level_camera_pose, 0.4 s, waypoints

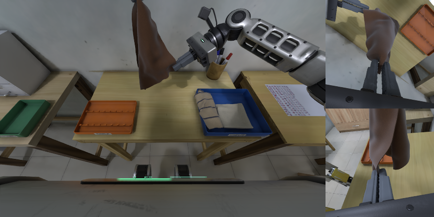R 47 237 341, -83 50 -25, -28 0 96, 2. L -63 61 369, 2 99 15, -90 8 -43, 9. Base. Head 0 56. Camera 447, 0 83 56, 100 0 0
R512559335417550475472500596002 L484515342502599515410508457009 B500500500 E500500

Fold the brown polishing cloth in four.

R517555335425564484480501598000 L481517341504599512423510438005 E499499
